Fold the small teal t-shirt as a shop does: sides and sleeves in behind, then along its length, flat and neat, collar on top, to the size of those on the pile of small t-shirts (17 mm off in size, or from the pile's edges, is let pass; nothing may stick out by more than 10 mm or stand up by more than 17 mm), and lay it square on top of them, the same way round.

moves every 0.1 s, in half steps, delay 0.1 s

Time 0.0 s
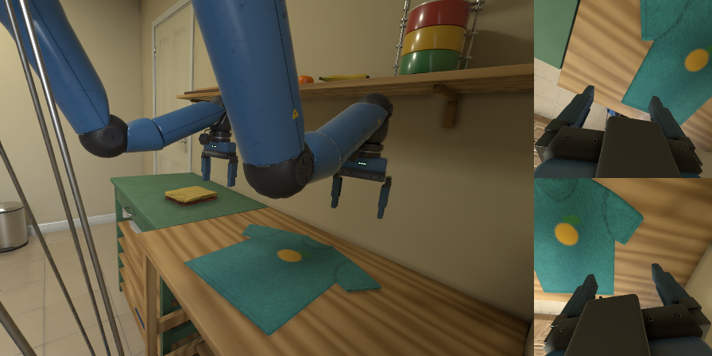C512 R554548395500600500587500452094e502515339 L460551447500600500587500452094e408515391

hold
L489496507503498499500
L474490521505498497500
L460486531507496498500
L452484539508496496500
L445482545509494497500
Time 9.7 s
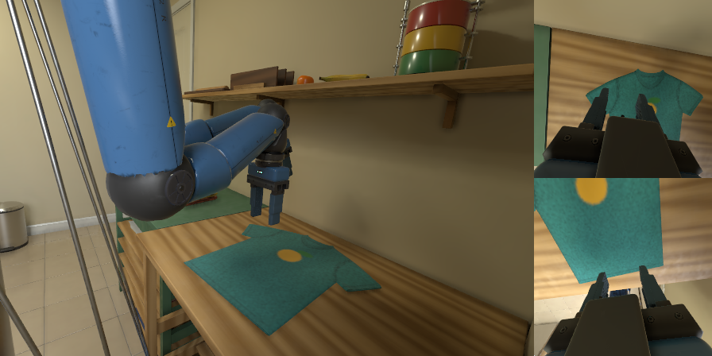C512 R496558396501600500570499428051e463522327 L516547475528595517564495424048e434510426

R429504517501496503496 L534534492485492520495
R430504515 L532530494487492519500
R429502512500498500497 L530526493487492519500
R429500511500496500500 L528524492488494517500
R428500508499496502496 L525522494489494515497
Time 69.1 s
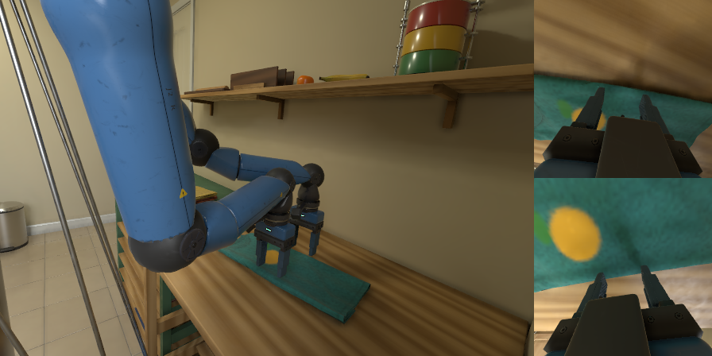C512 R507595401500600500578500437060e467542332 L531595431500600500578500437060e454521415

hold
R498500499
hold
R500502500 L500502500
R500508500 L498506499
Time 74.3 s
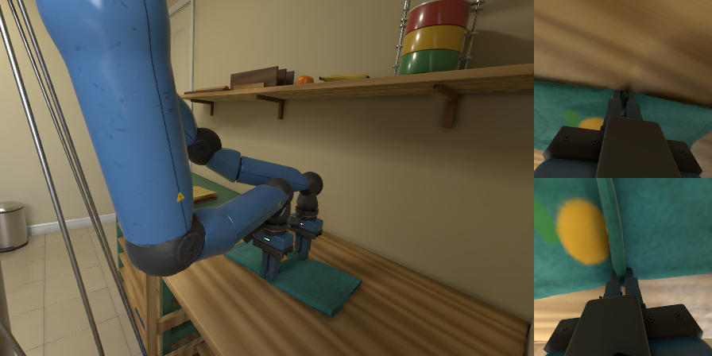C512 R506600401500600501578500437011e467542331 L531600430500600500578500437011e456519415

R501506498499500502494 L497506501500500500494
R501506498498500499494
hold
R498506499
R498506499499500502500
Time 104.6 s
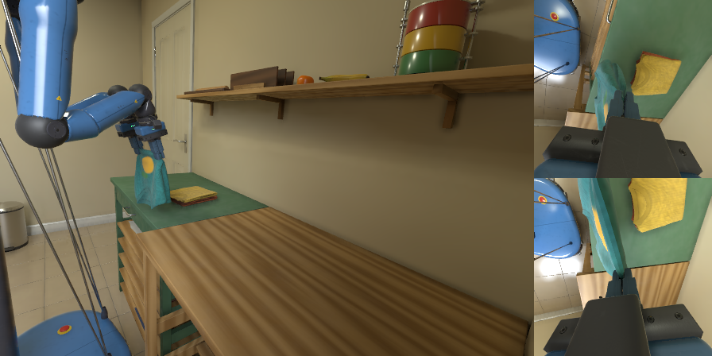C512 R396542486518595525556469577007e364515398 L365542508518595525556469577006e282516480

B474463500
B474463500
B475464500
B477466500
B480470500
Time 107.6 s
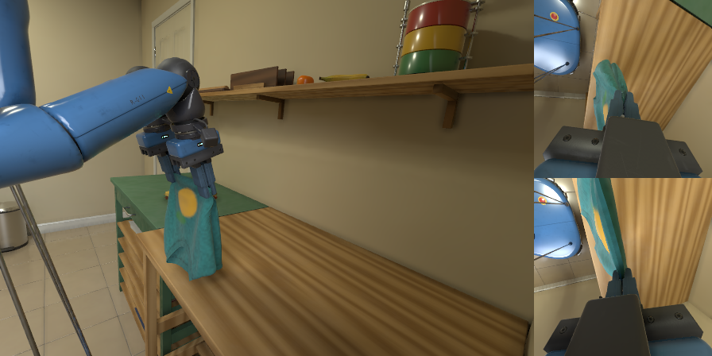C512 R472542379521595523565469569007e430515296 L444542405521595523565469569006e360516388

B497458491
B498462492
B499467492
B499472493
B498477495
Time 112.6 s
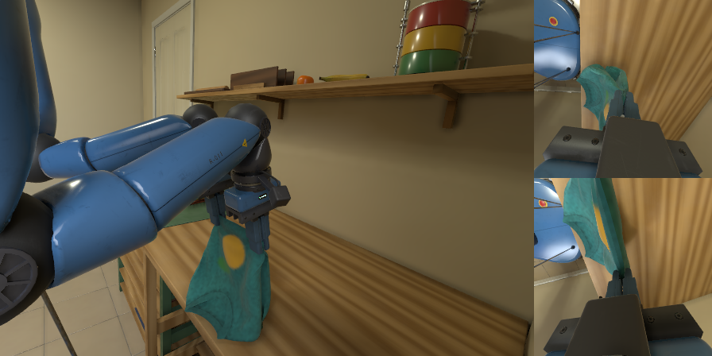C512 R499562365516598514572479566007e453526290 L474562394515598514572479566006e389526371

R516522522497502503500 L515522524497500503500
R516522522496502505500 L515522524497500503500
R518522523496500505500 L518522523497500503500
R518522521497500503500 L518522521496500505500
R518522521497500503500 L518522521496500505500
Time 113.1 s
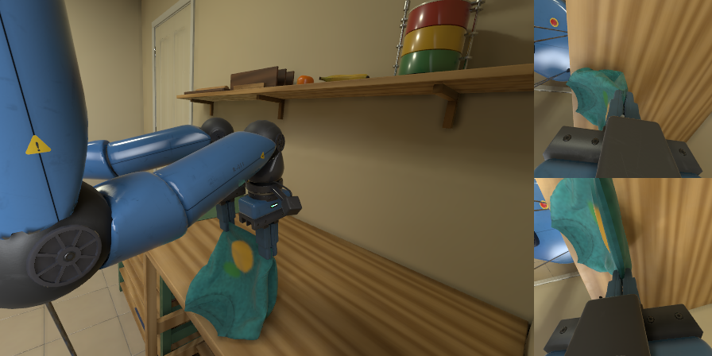C512 R504568372512599510573484566007e458526298 L478569400512599511573484566006e396525374

R518524523496500505500 L518524523496502505500
R520526523496500505500 L520524523494502504500
R520526523496500505500 L520526523494500504500
R520526523494500504500 L520528523496500505500
R520526521494500506500 L520526521496500505500
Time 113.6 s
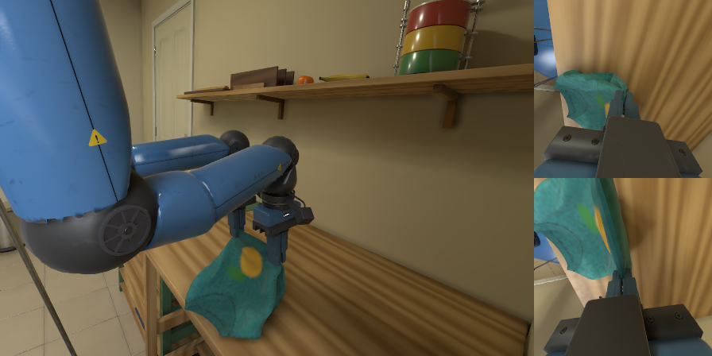C512 R509576378507600506574491567007e464524308 L484576407507600506574491567006e405523378

R521526519496500507500 L521526519494500504500
R519528519496500505500 L519528519494500506500
R520528517494500504500 L520526517496500507500
R520526517494500504500 L518526516496500505500
R518526516496500507500 L518528516494500504500
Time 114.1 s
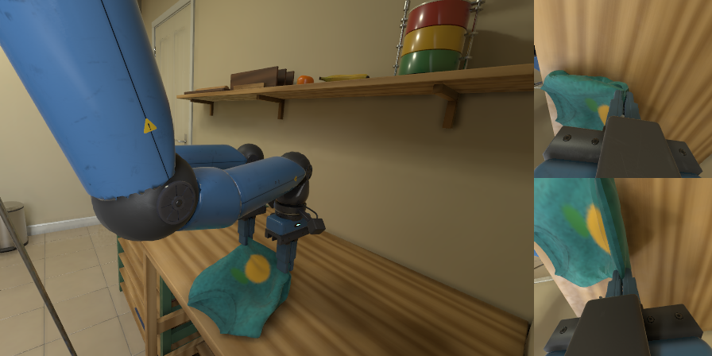C512 R515584384502600501574498567007e471520317 L489584412501600501574498567006e415518383

R516526516496500507500 L518526516494500504500
R517524514496500505500 L516524516496500505500
R517524514497500503500 L515524513496500505500
R515522513497500503500 L515522513496500505500
R515520513496500505500 L515520513497500503500
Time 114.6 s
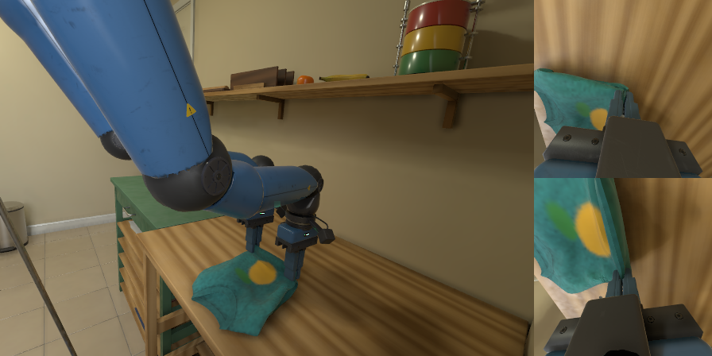C512 R520591388496600497574505567007e478514326 L494591416496600497574505567006e426512389

R513520513496500505500 L515520513497500503500
R513520511 L513520511
R511518510497500501500 L511516510497500501500
R510512509 L510512509
R508508507 L508508507
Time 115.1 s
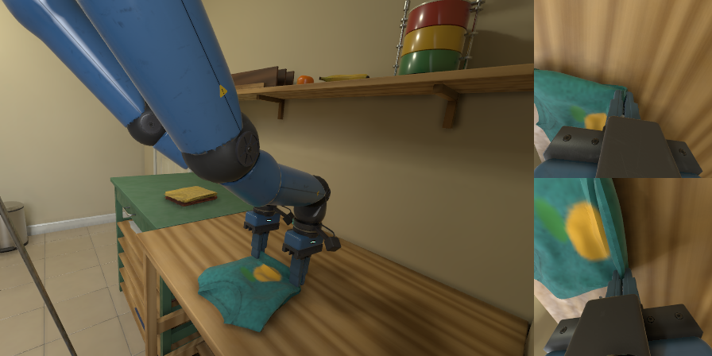C512 R523596391493600494574509567007e485507335 L497597420494600494574509567006e436504394

L505506504
R502502501
R500500500
hold
hold
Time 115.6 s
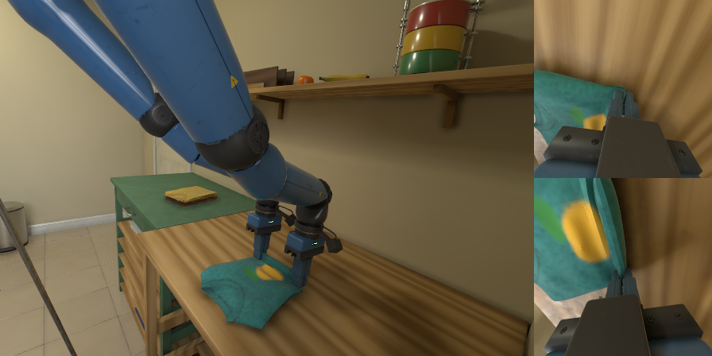C512 R524597392493600494574509567007e486506336 L498598421494600494574509567006e438501395

hold
hold
hold
R501500498
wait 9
R500498500500500500511 L500498500500500500511
R504496501500500500523 L501496503500500500523
R505494504 L505492504
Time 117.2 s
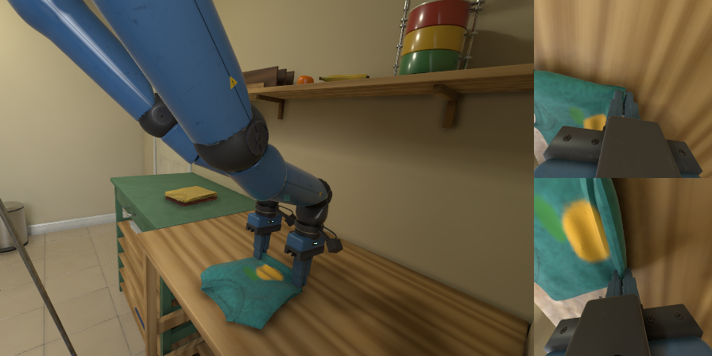C512 R524597392493600494574509567008e486506336 L498597421494600494574509567006e438502395

R506488506500500500516 L508488507500500500525
R510482509501500498500 L510482509503500499500
R513476513503500497500 L513476513503500497513
R515468513504500495500 L513470511503500497500
R513462511506500494506 L513462511506500496504
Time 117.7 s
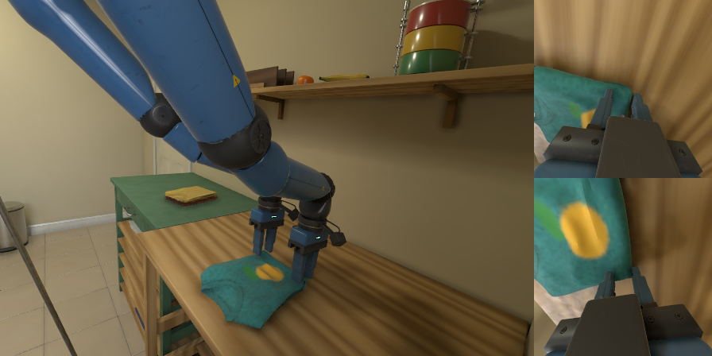C512 R527593394495600495574507567032e486506336 L501593423495600495574507567034e437502395

R506454506506500494500 L506454506506500494500
R499448496506500494506 L496446501506500494506
R494444473 L472444497504500495500
R492444447501500498506 L448446498501500498506
R490450427 L427450499
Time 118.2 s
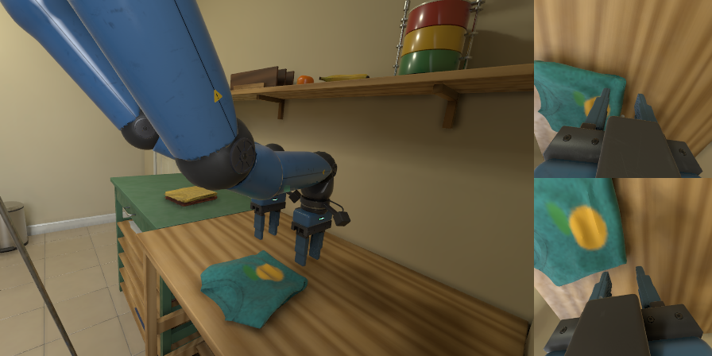C512 R528579392500600500574500567049e480514325 L499579424500600500574500567050e425512390

R489460418499500502504 L417458498499500502504
R486472420 L417470496
R488482427 L425482497
R491492444 L444492497
R494496467 L465498497
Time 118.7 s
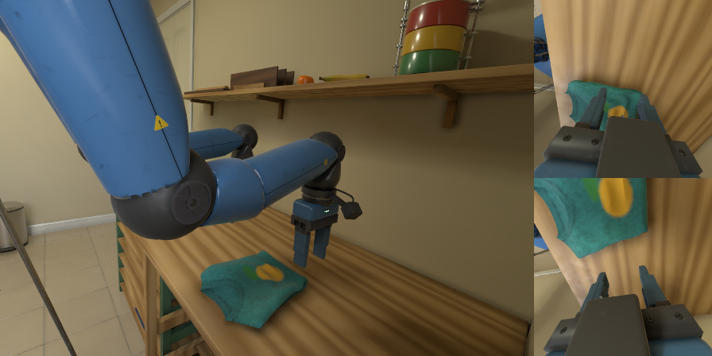C512 R525570371500600501574500567054e472522311 L478570423500600500574500567054e408521385

R497498484 L484500499
R499500496498500499503 L496500501
hold
hold
R500500500
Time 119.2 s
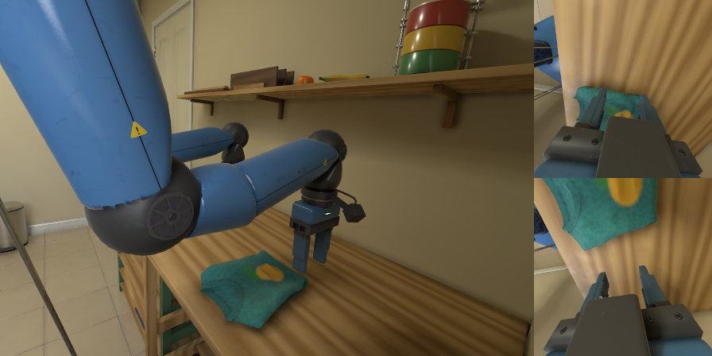C512 R524570368500600500574500567055e471522310 L475570423500600500574500567054e406521384

hold
hold
hold
hold
R497500497 L497500497 B502500500
R494500494 L494500494 B504500500
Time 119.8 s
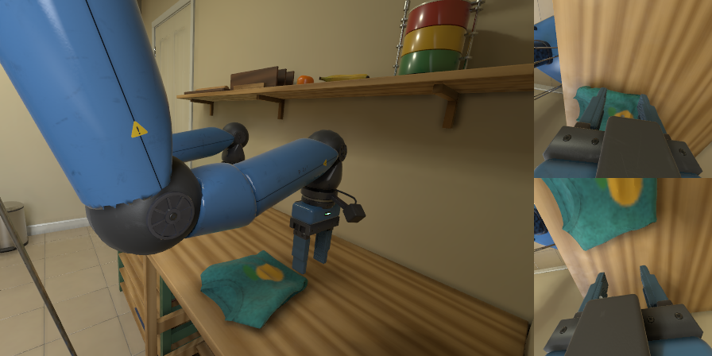C512 R524570368500600500574500567057e471522309 L475570423500600500574500567054e406522384

R490500491 L490500492 B506500500
R489500490 L489500490 B507500500
R487500489 L487500487 B509500500
R483500486 L485500487 B511500500
R482500484 L482500484 B512500500
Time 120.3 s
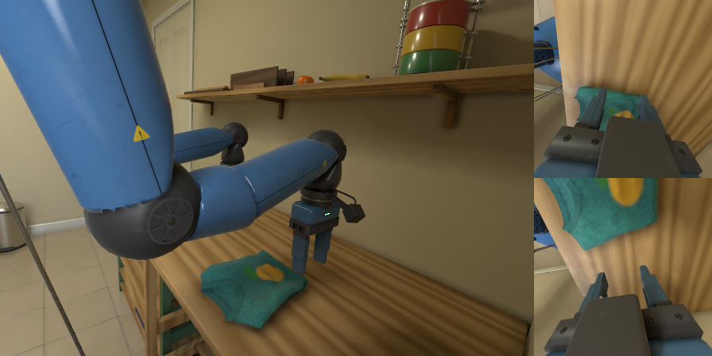C512 R524570368500600500574500567057e471523309 L475570423500600500574500567054e406523385

R480500483 L480500483 B513500500
R478500482 L478500482 B514500500
R477500480 L477500480 B515500500
R477500480 L476500477 B515500499
R476500477 L475500479 B516500499
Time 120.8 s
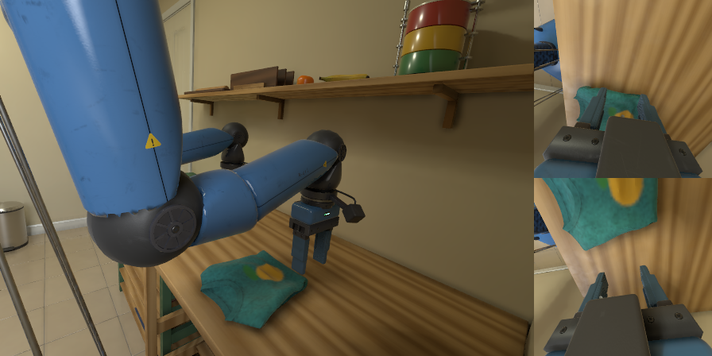C512 R524570368500600500574500567057e472525309 L475570423500600500574500567054e405525386

R476500477 L475500479 B516500500
R475500479 L478500478 B516500500
R475500479 L477500480 B515500500
R477500480 L477500480 B514500500
R479500481 L479498481 B514500500
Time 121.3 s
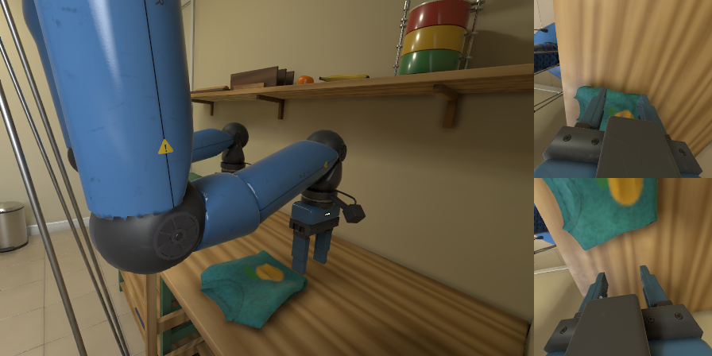C512 R524570368500600500574500567057e473526308 L475570423500600500574500567054e405526388

R480498483 L478498482 B513500500
R482498484 L482500486 B512500500
R483500486 L483502486 B510500500
R487500487 L487498487 B509500500
R490500491 L489498490 B507500500
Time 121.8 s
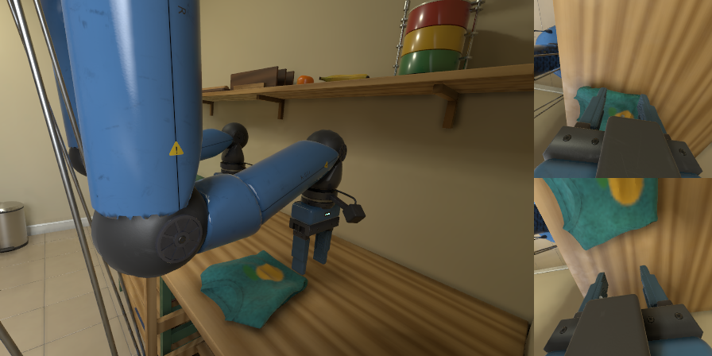C512 R524570368500600500574500567057e474526308 L475570423500600500574500567054e404526389

R490500492 L492500493 B505500500
R493498496 L496500494 B503500500
R497498497
hold
hold
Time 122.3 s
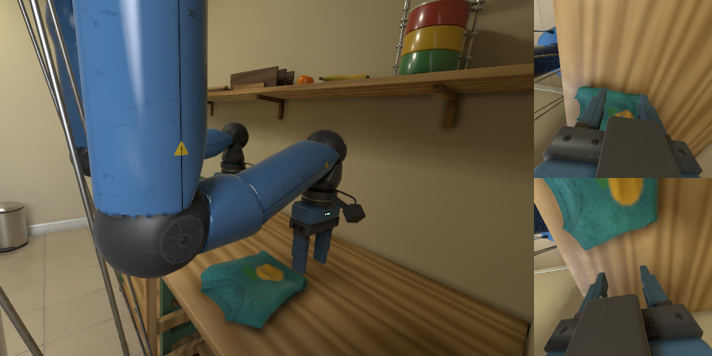C512 R524570368500600500574500567057e474526307 L475570423500600500574500567054e404526389

hold
hold
R489500496 L494500485
R475500494 L488500471
R463502490 L484500459
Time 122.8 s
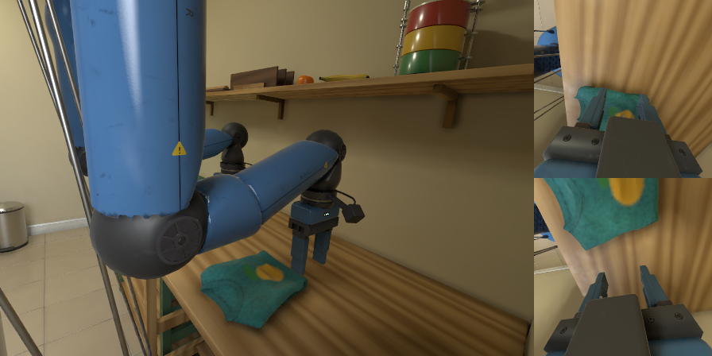C512 R522570367500600500574500567057e472526306 L474570421500600500574500567054e402526388

R456502486 L482500452
R452500484 L479502447
R452500486 L480502445
R454502487 L479502447
R458502488 L480502451
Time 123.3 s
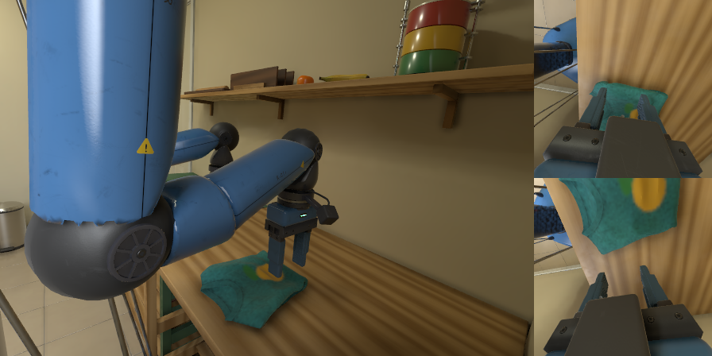C512 R510570363500600500574500567057e467525296 L469570407500600500574500567054e392526386

R463502490 L484502459
R469502492 L488500467
R483500494 L494500481
hold
hold
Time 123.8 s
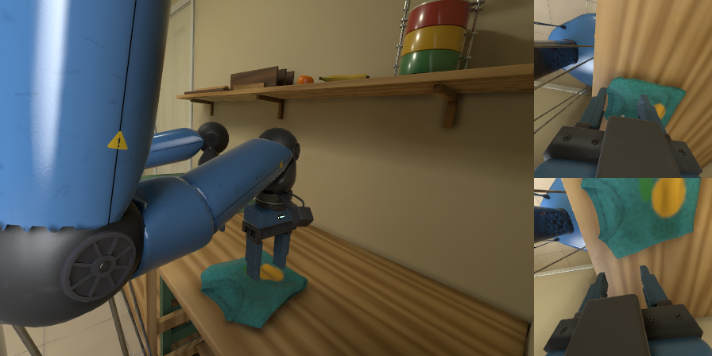C512 R502571361500600500574500567057e465524292 L466571398500600500574500567054e388525387

hold
hold
R500502500
R498510499e500510500 L500510500e498510499
R500524500e500526500 L500526500e498526499
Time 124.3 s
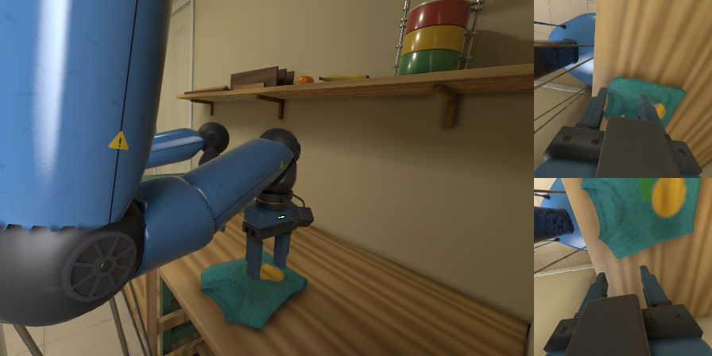C512 R503571361500600500574500567057e465525292 L466571398500600500574500567054e388526387

R500540500e500538500 L500540500e498538499
R500548500e499540497 L500548500e498540499
R500548500e499540497 L500546500e496540499
R500542500e500540500 L500542500e498540499
R500532500e500540500 L500532500e500540500
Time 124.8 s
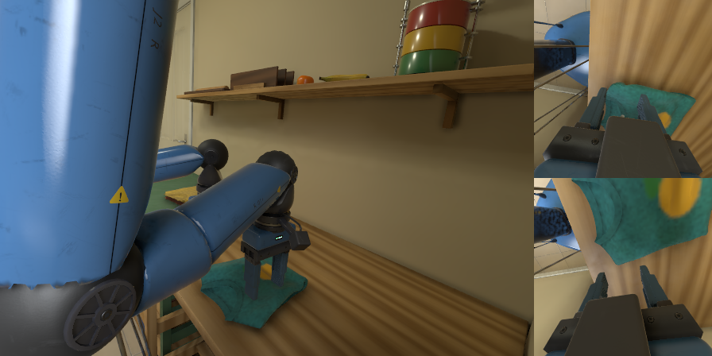C512 R502583361500600500574500567057e465536291 L466583398500600500574500567054e388537386

R500516500e501532503 L500516500e500532500
hold
L500500500
hold
hold
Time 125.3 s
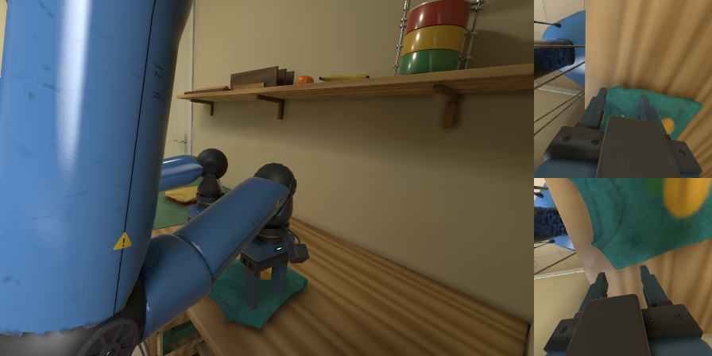C512 R503586361500600500574500567057e465540292 L466586398500600500574500567054e388541387

R500512500 L501510496
R500524500 L502520492
R501532498 L503526490
R503536499 L503530490
R502538501 L503532490501500498500
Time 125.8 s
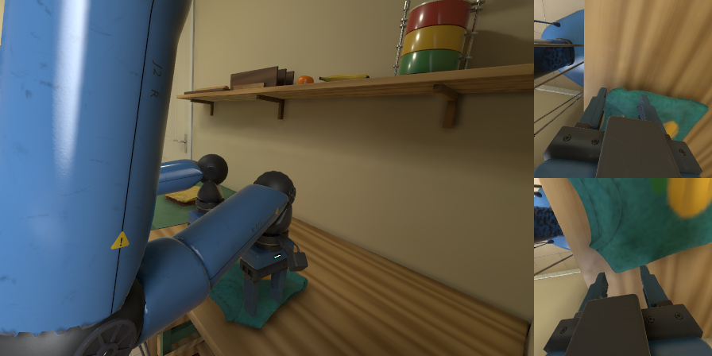C512 R503592361500600500574500567057e465540291 L466591397500600500574500567054e388541387

R502538501 L503532490
R500532500 L501528490
R501526498 L501522492
R501514498 L501512496
R500504500500500500497 L500504500
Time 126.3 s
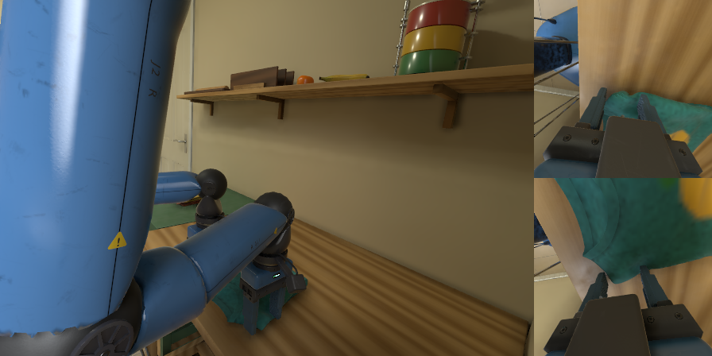C512 R503600361500600500574500567056e465540291 L467598394500600500574500567054e387540387

hold
hold
hold
R499504497
hold
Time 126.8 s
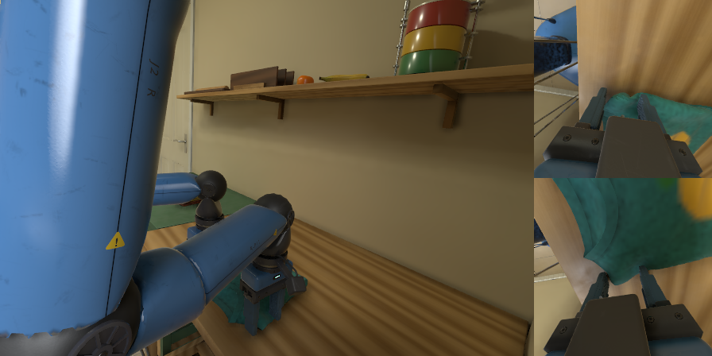C512 R503600361500600501574499567054e465540291 L467598394500600500574499567054e387540387

hold
hold
R499504497499500502491 L500500500500500500492
hold
hold
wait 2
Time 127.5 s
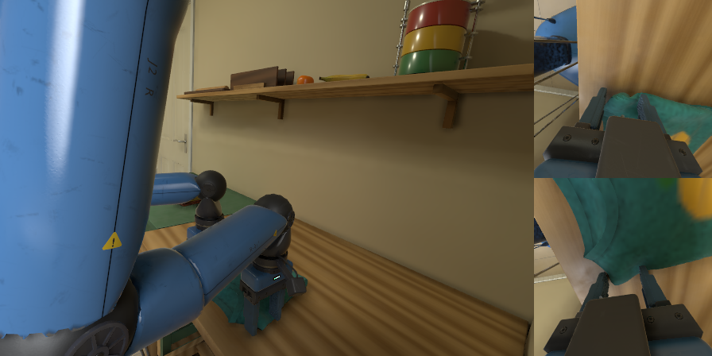C512 R503600361500600501574499567046e464539291 L467598394501600500574499567047e387540387

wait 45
R499504497497500501490 L500500500500500500490
hold
hold
hold
hold
hold
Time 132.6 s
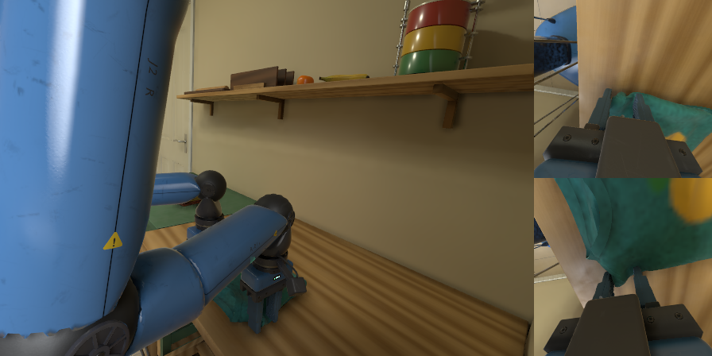C512 R503600361500600501574499567035e465540291 L467598394501600500574499567036e387540387

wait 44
R499504497498500499490 L501500498500500500490
hold
hold
hold
hold
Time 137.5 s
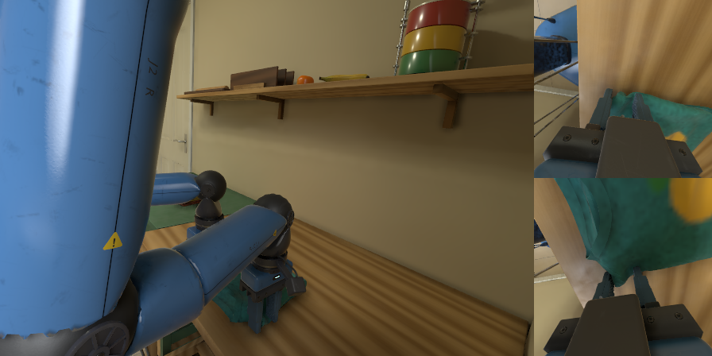C512 R503600361501600501574499567028e465539291 L467598394501600500574499567026e387540387

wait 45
R499504497497500501490 L500500500500500500490
R499504497497500501490 L500500500500500500490
R499504497497500501490 L500500500500500500490
hold
R498504499499500502496 L500500500499500502492
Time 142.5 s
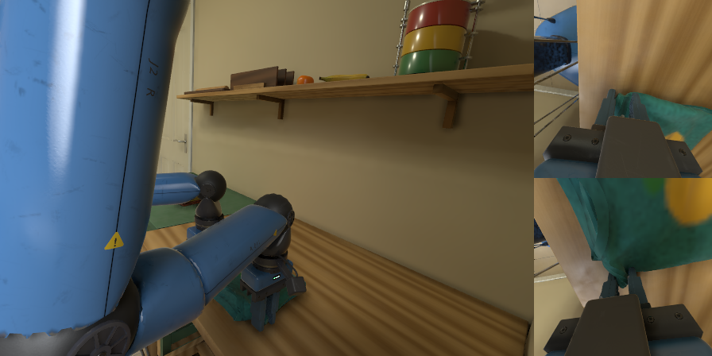C512 R503600361500600500574500567018e465540291 L467598394501600500574499567016e387540387

hold
R499504497498500499500
R499504497498500499492 L502500501500500500493
R498504499498500499492 L502500501500500500493
R498504499500500500495
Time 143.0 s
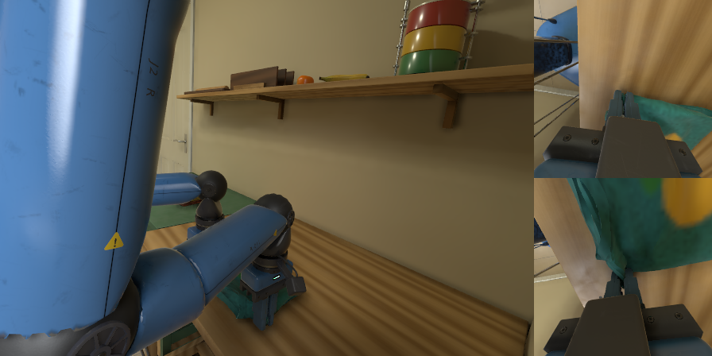C512 R503600361500600500575499567010e465540291 L467598394500600500574500567005e387540387

R498504499499500502495
hold
L499500502
hold
hold
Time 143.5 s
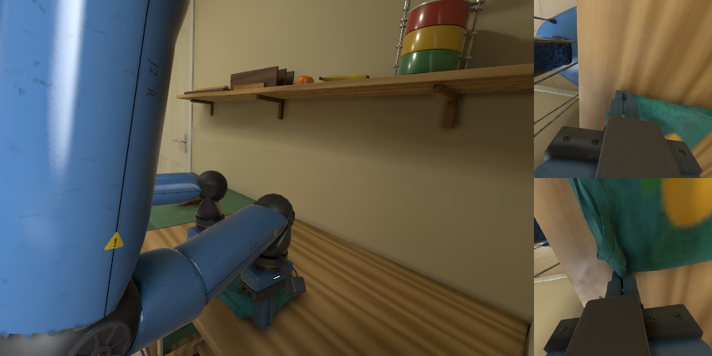C512 R503600361500600501575500567007e465540291 L467598394500600500574500567005e387540387

hold
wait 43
R499496497501500498500 L500492500501500498500
R499488497501500496500 L499484497504500495500
R497480497504500495500 L497480497504500495500
R497472497504498493500 L497476497504500495500
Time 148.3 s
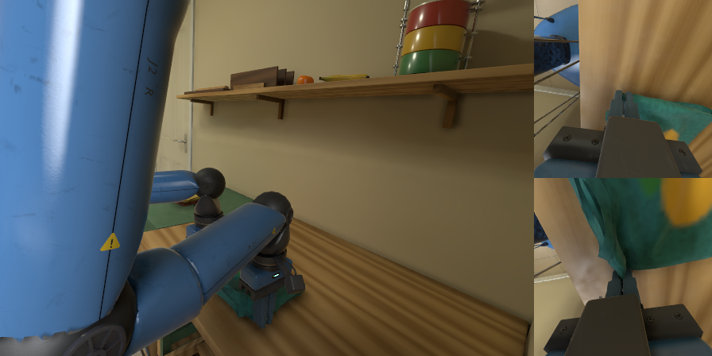C512 R503598361502600502575497566007e464539289 L467596394503600502574497567005e385540388

R497470497504500493500 L497472497506500494500
R497472497506500496500 L497474497506500494500
R496476499506500496500 L496478499506500496500
R498480499504500495500 L498482499503500497500
R500488500
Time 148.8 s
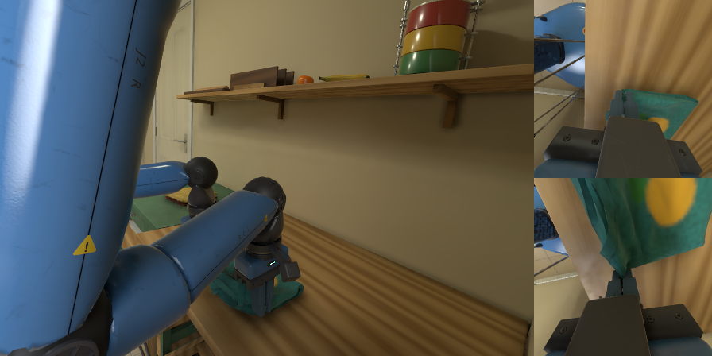C512 R502590360508599507574490566007e463538284 L466589393508599507574490567005e382539388

L498498499
hold
L500500500
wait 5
R506482506504500495500 L508482507506500496500
R513466513507500492500 L514466515509500490500
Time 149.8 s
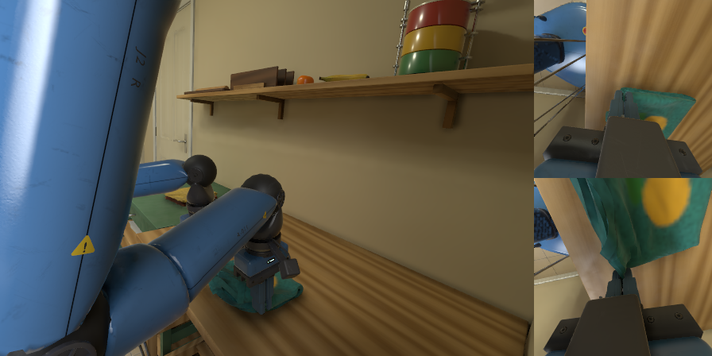C512 R502590360508599507574489566007e463538284 L466588394508599507574489567005e382539389

R516462516509500490500 L519460519508500490500
R517464518509500492500 L520462521507500492500
R519466519507500492500 L522464522509500492500
R520466521506500494500 L522466522506500494500
R522468522504500495500 L524470525503500497500
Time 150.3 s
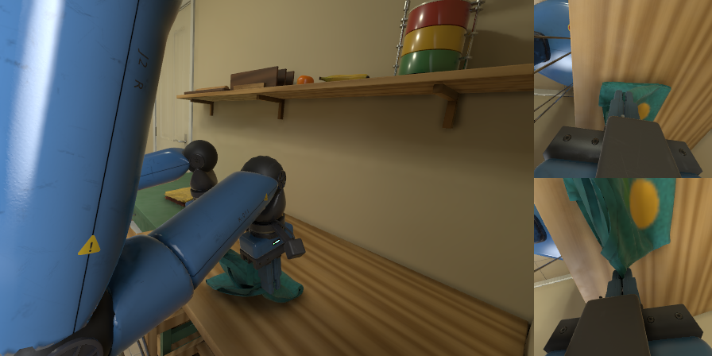C512 R507580365516598515573478565007e464539287 L472578399517598515572478565005e385540388

R524470523 L525470525503500497500
R524472525501500498500 L527470528
R525470525 L531470529
R529470528 L532472531
R531472529 L533472534
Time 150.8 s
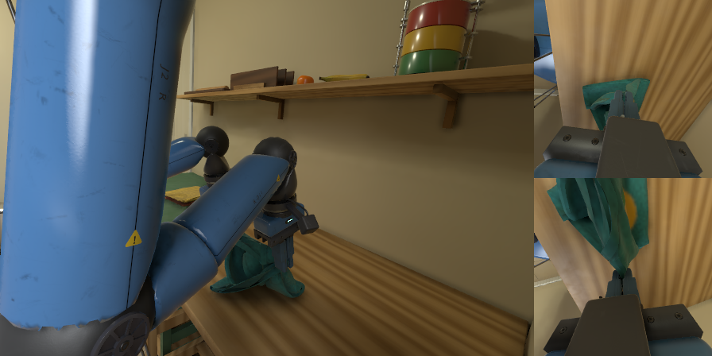C512 R513571372518597516572476565007e468541297 L479570407518597516572476565005e396541388

R532472531 L535472535
R533472534 L535474535
R533476534 L537478535
R534482532 L537482535
R534486532 L537486535
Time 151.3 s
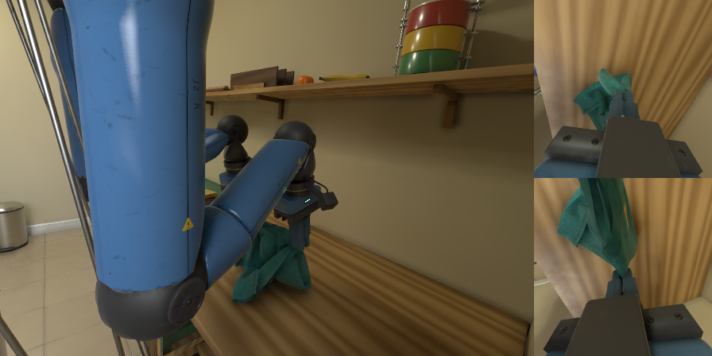C512 R523564381518597516572476565007e476542311 L489563417518597516572476565005e410541391

R532490531 L535492535
R532498531 L533500534
R532506531500500500500 L533506534499500502500
R532514531499500502500 L534514532497500503500
R532522531497500503500 L536522533497500503500
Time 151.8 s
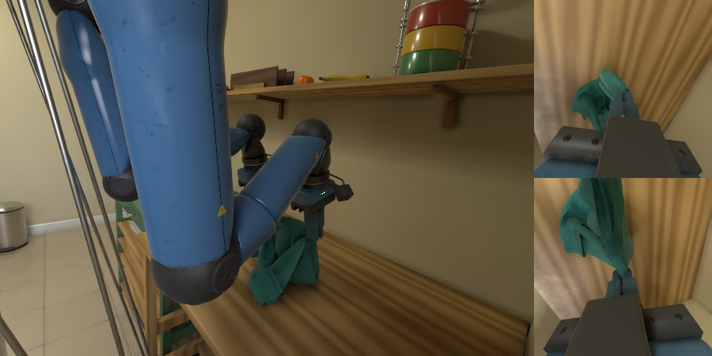C512 R532564390517597515572477565007e483540321 L499563426517597515572477565005e421540395

R534528530496500505500 L536528533497500503500
R534530530496500507500 L534532532496500505500
R532530531496500505500 L532534531496500507500
R532532531494500504500 L532534530494500504500
R531532527494500504500 L531534529494500504500
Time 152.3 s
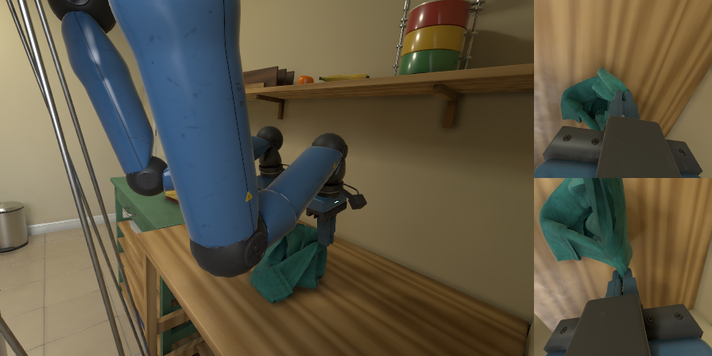C512 R541572399512599511573484566007e490537331 L508571435512599511573484566005e431536401

R529530526496500505500 L531532529496500505500
R527532526497500503500 L529532528497500503500
R527532526497500503500 L529532526497500503500
R527532526497500503500 L529534526497500503500
R529532526499500504500 L529534526497500503500
